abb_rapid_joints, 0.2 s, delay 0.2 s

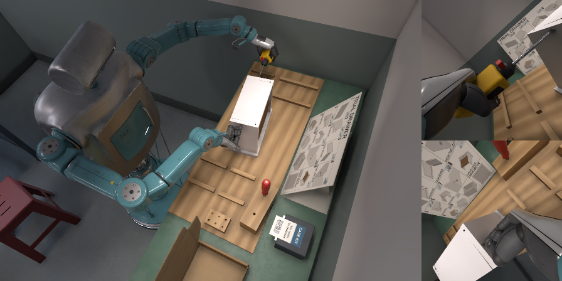R joints 88 6 -88 82 -106 46 -19, 518 191 222, 6 98 -20, 33 -21 -92, 0, tips 21 44 80, 17 47 124, 6 44 74. L joints -12 68 31 87 79 -43 -9, 483 615 187, 34 -1 -94, -93 -13 -33, 0, tips 20 -42 120, 23 -51 115, 6 -40 102. Torso joints 306. Base. Camera 795 -371 1172, -32 42 -85, 88 46 -11
T_ROB_R: MoveAbsJ [87.9,5.6,-87.8,82.3,-106.5,46.1,-18.9], vmax, fine, tool0;
T_ROB_R: g_MoveTo 0.0;
T_ROB_R: Set_thumb [20.7,44.3,80.3];
T_ROB_R: Set_index [17.4,46.6,124.1];
T_ROB_R: Set_middle [6.0,43.7,74.5];
T_ROB_L: MoveAbsJ [-11.9,67.9,31.0,87.3,79.3,-43.1,-9.2], vmax, fine, tool0;
T_ROB_L: g_MoveTo 0.0;
T_ROB_L: Set_thumb [19.6,-41.6,120.4];
T_ROB_L: Set_index [22.8,-50.7,115.2];
T_ROB_L: Set_middle [5.9,-39.5,102.4];
Set_torso [306.4];
Set_base [0.0,0.0,0.0];

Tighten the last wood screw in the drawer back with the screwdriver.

T_ROB_R: MoveAbsJ [87.7,4.4,-87.8,81.4,-106.3,45.7,-19.2], vmax, fine, tool0;
T_ROB_R: Set_thumb [20.6,44.5,80.3];
T_ROB_R: Set_index [15.5,55.5,127.0];
T_ROB_R: Set_middle [5.7,43.3,74.5];
T_ROB_L: MoveAbsJ [-12.6,67.8,31.2,89.3,77.0,-42.6,-6.9], vmax, fine, tool0;
T_ROB_L: Set_thumb [25.3,-74.0,101.0];
T_ROB_L: Set_index [18.4,-35.1,105.4];
T_ROB_L: Set_middle [8.3,-28.6,87.3];
